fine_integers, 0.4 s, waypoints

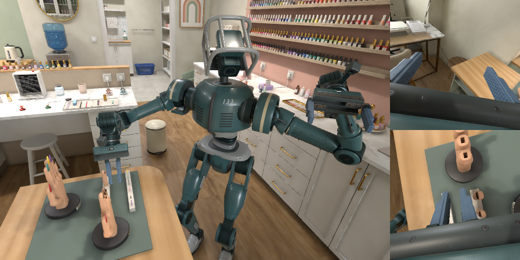R 555 -170 146, 37 40 -84, 74 -68 0, 18. L 378 423 444, 97 11 -23, 10 -99 -2, 110. Base. Camera 957 333 652, -79 -40 -46, -47 88 3
55542,-17020,14638,-25754,-11289,-7633,1825,37771,42318,44368,-23982,-1020,-18974,11000,0,0,0

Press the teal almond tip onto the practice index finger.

42709,-24835,7268,-25687,-11384,-7598,1825,37762,42312,44363,-23977,-1031,-18968,11000,6,-2,3
